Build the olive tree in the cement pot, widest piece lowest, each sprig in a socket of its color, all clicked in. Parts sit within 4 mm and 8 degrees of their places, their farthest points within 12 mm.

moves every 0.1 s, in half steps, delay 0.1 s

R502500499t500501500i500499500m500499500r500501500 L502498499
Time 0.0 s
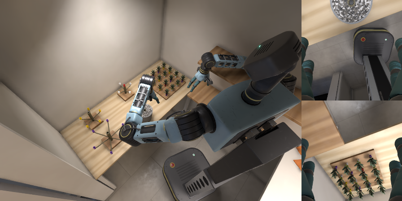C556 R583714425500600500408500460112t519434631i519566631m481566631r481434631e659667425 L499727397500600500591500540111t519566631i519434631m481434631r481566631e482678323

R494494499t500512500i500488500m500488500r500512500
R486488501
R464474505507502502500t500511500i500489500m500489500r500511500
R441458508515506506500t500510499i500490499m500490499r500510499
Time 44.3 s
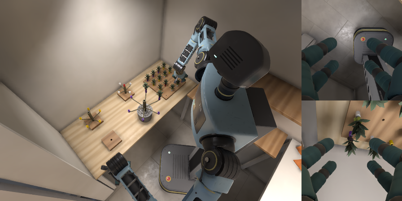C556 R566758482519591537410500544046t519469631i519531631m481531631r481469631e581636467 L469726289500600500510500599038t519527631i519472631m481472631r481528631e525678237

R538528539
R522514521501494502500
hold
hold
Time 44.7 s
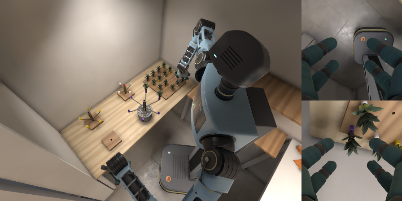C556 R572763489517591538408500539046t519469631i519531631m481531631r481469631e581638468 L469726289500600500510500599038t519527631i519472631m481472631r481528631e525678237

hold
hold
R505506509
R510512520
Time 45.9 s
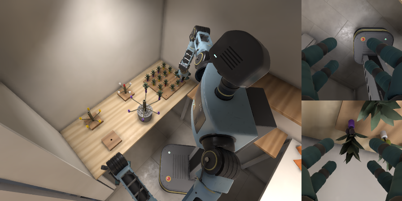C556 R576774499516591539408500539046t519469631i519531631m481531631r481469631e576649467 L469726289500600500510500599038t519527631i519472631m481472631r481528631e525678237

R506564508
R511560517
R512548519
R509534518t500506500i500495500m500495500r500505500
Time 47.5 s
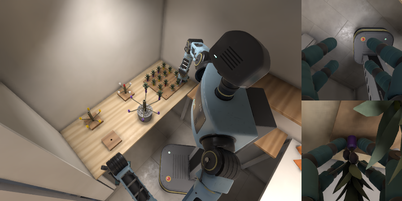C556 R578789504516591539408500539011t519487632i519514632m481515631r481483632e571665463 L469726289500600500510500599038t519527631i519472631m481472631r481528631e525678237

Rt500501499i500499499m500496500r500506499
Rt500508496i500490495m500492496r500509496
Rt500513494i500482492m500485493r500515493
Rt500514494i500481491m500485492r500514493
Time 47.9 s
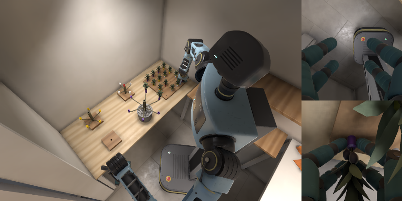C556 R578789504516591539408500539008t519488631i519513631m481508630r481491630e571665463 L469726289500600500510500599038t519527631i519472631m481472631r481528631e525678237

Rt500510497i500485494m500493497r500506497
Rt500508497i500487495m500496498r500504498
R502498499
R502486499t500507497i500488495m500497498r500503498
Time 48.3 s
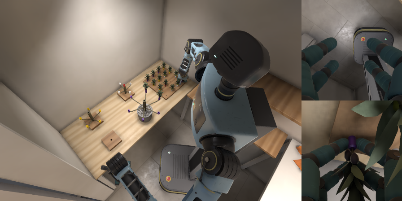C556 R578789504516591539408500539007t519489631i519512631m481505629r481493629e571665463 L469726289500600500510500599038t519527631i519472631m481472631r481528631e525678237

R502468499
R500442497500502500500
R499418493500504500500r500504498
R491396479500512500500t500508496i500485493m500494497r500506497
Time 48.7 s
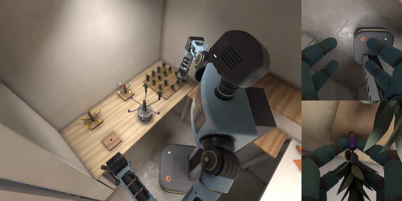C556 R578785504516591539408500539006t519490631i519512631m481506628r481493628e572661465 L469726289500600500510500599038t519527631i519472631m481472631r481528631e525678237

R482382461500518500500t500511496i500482492m500491496r500509496
R469382438500526500500t500513494i500479489m500488493r500512494
R462388418500528500500t500516492i500475486m500484491r500516491
R455400403500532500500t500517491i500472484m500482489r500518489
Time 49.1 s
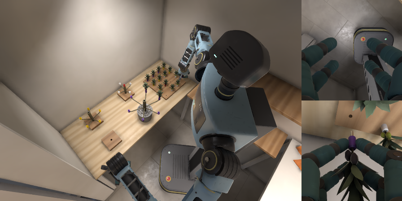C556 R575766498520590538412500548005t519490631i519512631m481505628r481494628e580640468 L469726289500600500510500599038t519527631i519472631m481472631r481528631e525678237

R452410393497534500500t500518491i500471483m500480488r500520488e534442492
R452420385497536500500t500518491r500520488
R453428380497536500500i500470482m500479487r500521488
R452434375500536500500m500480487
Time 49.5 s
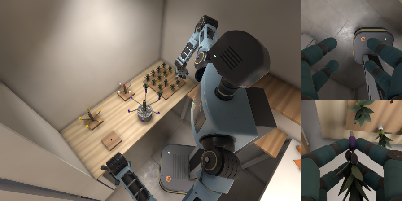C556 R568752481526591533422500563004t519491630i519511630m481504628r481494627e584632467 L469726289500600500510500599038t519527631i519472631m481472631r481528631e525678237

R452440373500536500500r500520488
R453446370499536498500
R453450367499536498500i500472483m500481488r500519488
R452456365499536498500
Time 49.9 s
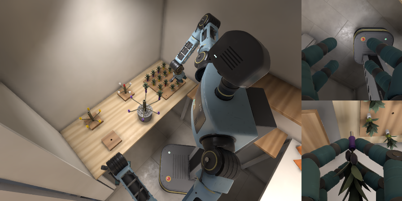C556 R561744464531591528434499575004t519491630i519511630m481505628r481494628e584631466 L469726289500600500510500599038t519527631i519472631m481472631r481528631e525678237

R453462364500534500500
R452468363500534500500
R452472363499532498500
R449478362499530498500
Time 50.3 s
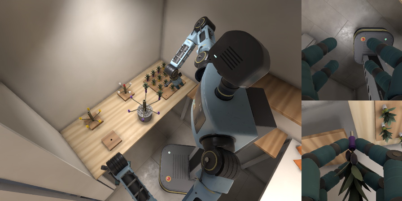C556 R554737443536591522449499586004t519491630i519511630m481505628r481494628e579638468 L469726289500600500510500599038t519527631i519472631m481472631r481528631e525678237

R446484365499526498500t500517492i500473484m500482489r500519489
R440490367500518500500
R431494371e384594468
R419500378498506501500t500515493i500475486m500484491r500516491
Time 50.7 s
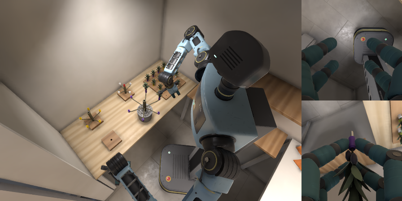C556 R546735421540590516463500593004t519491630i519511630m481505628r481494628e566652467 L469726289500600500510500599038t519527631i519472631m481472631r481528631e525678237

R410504390t500510496i500483492m500491496r500509496
R405506407t500507497i500486494m500495498r500505498
R407506425t500509496i500483492m500492496r500508496
R424506447t500511495i500481490m500489494r500511494
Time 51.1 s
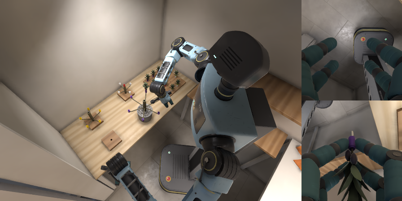C556 R530735401540590515465500594005t519490631i519511631m481505628r481494628e544667456 L469726289500600500510500599038t519527631i519472631m481472631r481528631e525678237

R446504466t500513494i500479489m500487493r500513493
R468502482t500514493i500477487m500485491r500515492
Rt500513495i500479490m500488494r500512494
Rt500507497i500487494m500495498r500505498
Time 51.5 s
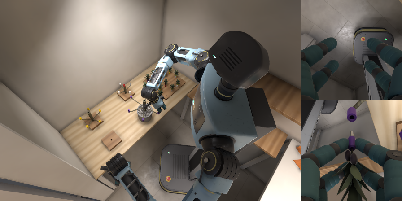C556 R521736395540590515465500594004t519490630i519511630m481505628r481494628e538670451 L469726289500600500510500599038t519527631i519472631m481472631r481528631e525678237

Rm500496498r500504498
Rt500507497
Ri500488495m500496498r500504498
hold
Rm500495498r500505498
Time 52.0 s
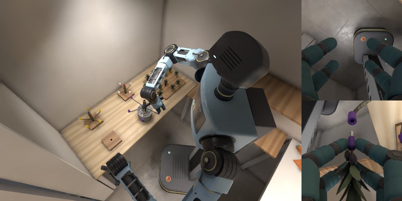C556 R521736395540591514465500594005t519489631i519511631m481506628r481493628e538670451 L469726289500600500510500599038t519527631i519472631m481472631r481528631e525678237

R501500502i500487494
R502500503
hold
hold
hold
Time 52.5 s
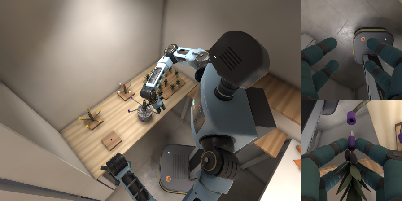C556 R521736396540591514465500594006t519489631i519511631m481506628r481493628e538670451 L469726289500600500510500599038t519527631i519472631m481472631r481528631e525678237

R502514499
R502526499
R502532499
R503532500
R503528500
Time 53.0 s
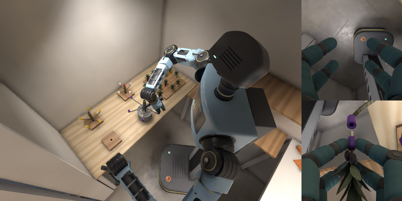C556 R521739395540591514465500594006t519489631i519511631m481506628r481493628e538671451 L469726289500600500510500599038t519527631i519472631m481472631r481528631e525678237

R503526500
R503524500
R503522500
R502522499
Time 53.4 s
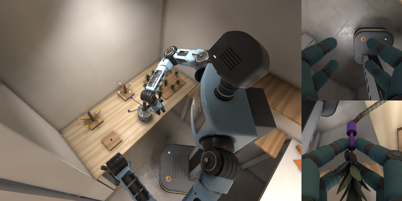C556 R521744396540591514465500594006t519489631i519511631m481506628r481493628e538673450 L469726289500600500510500599038t519527631i519472631m481472631r481528631e525678237

R502520499
hold
Rt500510496i500483492m500492496r500508496
R504502502t500513495i500478490m500488494r500512494
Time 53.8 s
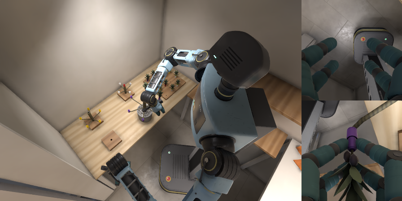C556 R521746395539591514465500594006t518489631i519512631m481506628r481493628e538674449 L469726289500600500510500599038t519527631i519472631m481472631r481528631e525678237

R502494503t500515493i500474486m500484490r500516491
R502492503t500518491i500471483m500481488r500519488
Rt500520490i500469481m500479486r500521487
Rt500519491i500471483m500481488r500519488
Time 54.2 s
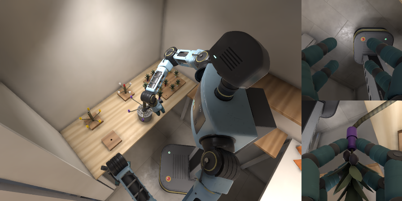C556 R521746395539591514465500594006t519489631i519512630m481505628r481494628e539674449 L469726289500600500510500599038t519527631i519472631m481472631r481528631e525678237

Rt500520490i500469481m500479487r500521487
R503496500t500521489i500468480m500478486r500522486
hold
Rt500516492i500475486m500483490r500517490
R502498499t500505498i500491496m500494497r500506497
R502500499t500499500i500501500m500501500r500499500
R502502499t500497500i500503500m500503500r500497500
Rt500495500i500505500m500505500r500495500
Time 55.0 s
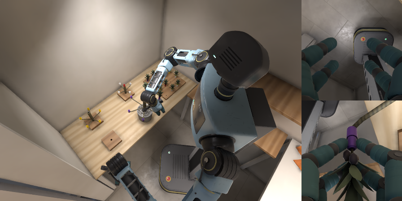C556 R521746395540591514465500594011t519487631i519514631m481507628r481492628e539674449 L469726289500600500510500599038t519527631i519472631m481472631r481528631e525678237

Rt500492500i500507500m500509502r500492502
R504498502t500494500m500510502r500491502
R514490505i500503500m500509502r500492502
R527480509t500495500i500505500m500510501r500490501
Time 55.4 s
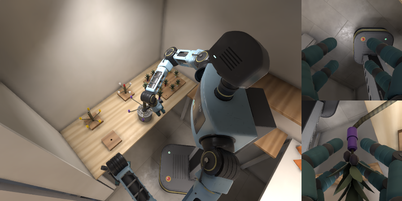C556 R521746396540591514465500594023t519481631i519520631m481514630r481485630e539674449 L469726289500600500510500599038t519527631i519472631m481472631r481528631e525678237

R552462518t500488500i500511500m500515501r500485501
R571444533m500513501
R580428554
R574420577m500505500
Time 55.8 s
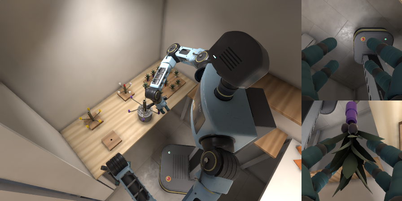C556 R530738400539591514465500594044t519469631i519530631m481529631r481471631e546668456 L469726289500600500510500599038t519527631i519472631m481472631r481528631e525678237

R559422599
R541428615502498499500
R523440628501496502500
R511452635499492506500
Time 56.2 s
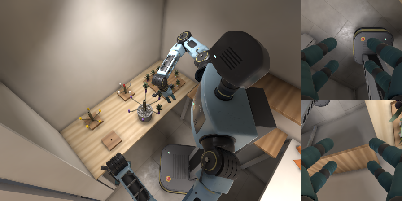C556 R537728415539591514465500594046t519468631i519531631m481531631r481470631e557657464 L469726289500600500510500599038t519527631i519472631m481472631r481528631e525678237

R502462640496486511500
R496472642493478518500
R490480644490474523500
R486486645490470526500e595426482
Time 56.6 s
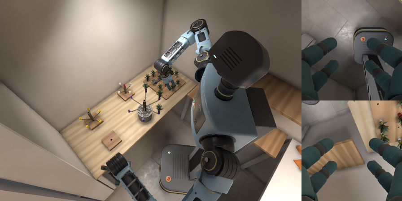C556 R536722437532594514458501591046t519468631i519531631m481531631r481469631e575641468 L469726289500600500510500599038t519527631i519472631m481472631r481528631e525678237

R484492646488468527500
R481496646486468528500
R481500646485468527500
R483502645485470527500
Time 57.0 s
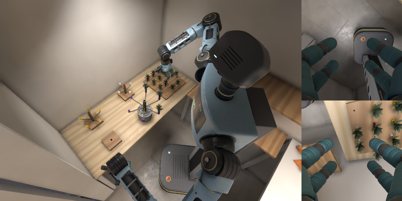C556 R532721459516598509443501582046t519468631i519531631m481531631r481469631e588630465 L469726289500600500510500599038t519527631i519472631m481472631r481528631e525678237

R484504636486472524500
R486504622487476520500
R491504596491482515500
R493502566493488511500
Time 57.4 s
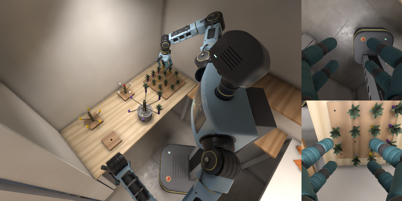C556 R529722482503600501431501572046t519468631i519531631m481531631r481469631e591628464 L469726289500600500510500599038t519527631i519472631m481472631r481528631e525678237

R497500535
R499498516
R501498504501498502500
hold
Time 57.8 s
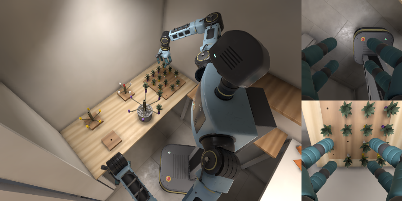C556 R528722487500600499429501570046t519468631i519531631m481531631r481469631e591629465 L469726289500600500510500599038t519527631i519472631m481472631r481528631e525678237

hold
hold
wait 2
R501498494
hold
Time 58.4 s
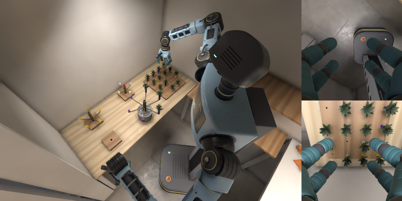C556 R528722487500600500428500570046t519468631i519531631m481531631r481469631e591629465 L469726289500600500510500599038t519527631i519472631m481472631r481528631e525678237

hold
R502498496
hold
hold
B503497500
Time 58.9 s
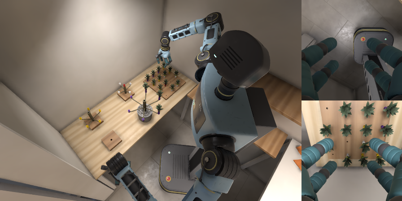C556 R528722487500600500428500570046t519468631i519531631m481531631r481469631e591629465 L469726289500600500510500599038t519527631i519472631m481472631r481528631e525678237

B512490500
B524480499
B535472498
B541467498
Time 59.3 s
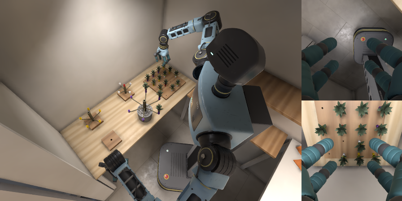C556 R523721492499600501429499570046t519468631i519531631m481531631r481469631e586629469 L464725295500600501510499599038t519527631i519472631m481472631r481528631e520678242

B542466498
B537469499
B528477499
B516487499
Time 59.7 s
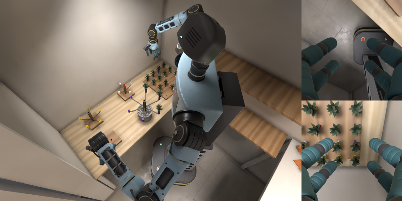C556 R506723510501600499429501570046t519468631i519531631m481531631r481469631e571629485 L446726313501600499511501599038t519527631i519472631m481472631r481528631e504678258

hold
hold
hold
hold
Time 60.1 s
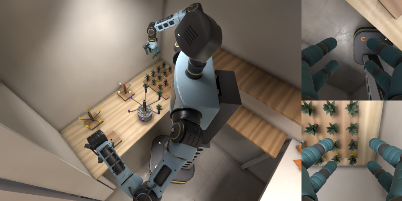C556 R506722511500600500429500570046t519468631i519531631m481531631r481469631e569628489 L446725314500600500511500599038t519527631i519472631m481472631r481528631e501678261

hold
hold
hold
hold
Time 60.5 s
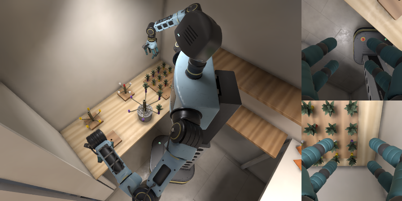C556 R505723512500600500429500570046t519468631i519531631m481531631r481469631e568629489 L444726315500600500511500599038t519527631i519472631m481472631r481528631e500678262

hold
hold
hold
hold
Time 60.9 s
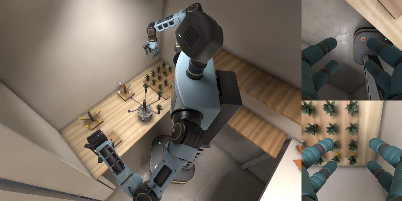C556 R505722511500600500429500570046t519468631i519531631m481531631r481469631e568629489 L445726314500600500511500599038t519527631i519472631m481472631r481528631e500678262

R502502499 L502502499
R503512498e500514500 L503512498e500514500
R503528498e500530500 L503530498e500530500
R503546498e498548501 L503548498e500546500
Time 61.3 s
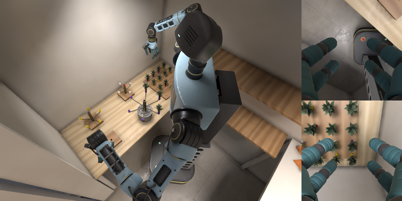C556 R505724511500600500429500570046t519468631i519531631m481531631r481469631e568631489 L445727315500600500511500599038t519527631i519472631m481472631r481528631e500680262

R502562499e494558502 L502564499e501556502
R502566499e494560502 L502566499e501560502
R502562499e498560501 L502562499e501560502
R502556499e498558501 L502558499e500558500
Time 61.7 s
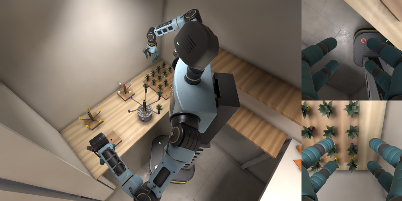C556 R505733512500600500429500570046t519468631i519531631m481531631r481469631e567637489 L445736315500600500511500599038t519527631i519472631m481472631r481528631e500687262

R503552498e500556500 L502554496e500556500
R503552498e500556500 L502554496e500556500
R500552497e500556500 L500554497e500556500
R500546497e502554499 L502548499e497554500
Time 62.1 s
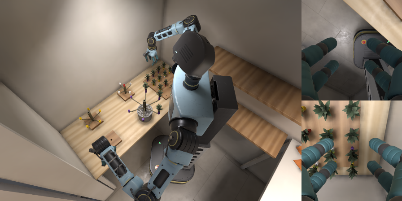C556 R505743511500600500429500570046t519468631i519531631m481531631r481469631e567649489 L445746314500600500511500599038t519527631i519472631m481472631r481528631e500698262

R500532497e503544498 L502532499e497544500
hold
hold
hold
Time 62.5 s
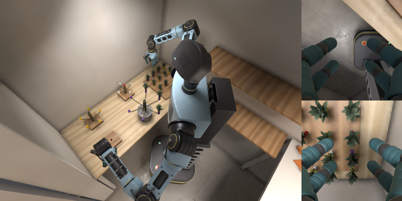C556 R505747511500600500429500570046t519468631i519531631m481531631r481469631e568654489 L445750314500600500511500599038t519527631i519472631m481472631r481528631e500703262

R502500499
hold
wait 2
R503502498
R504510499500502500500e503508500
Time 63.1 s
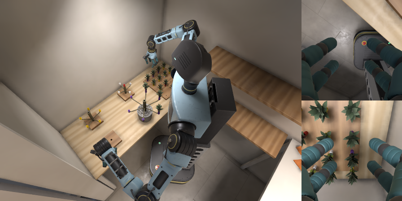C556 R505747511500600500429500571046t519468631i519531631m481531631r481469631e568654489 L445750314500600500511500599038t519527631i519472631m481472631r481528631e500703262

R506526501498502501500e504524502
R508546501498504501500e501538504
R506560501e499548506
R503568500e491552507 L502500499
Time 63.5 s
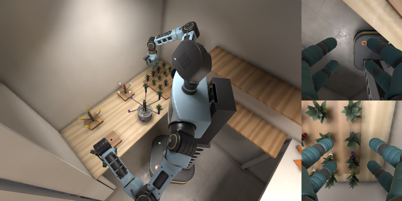C556 R506752512500600499430500572046t519468631i519531631m481531631r481469631e568657489 L445751314500600500511500599038t519527631i519472631m481472631r481528631e500703262

R498566497500498500500e486550505 Le500506503
R495556496502496499500e484542505 Le501506504
R495538496e485530504 Le500496500
R498522497e491518502
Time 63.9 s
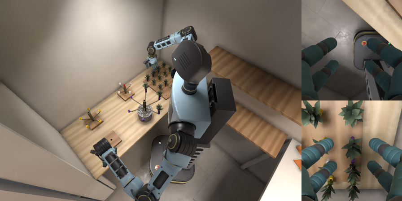C556 R505763512500600499429501571046t519468631i519531631m481531631r481469631e566666490 L445751315500600500511500599038t519527631i519472631m481472631r481528631e500704262

hold
hold
R502500499
hold
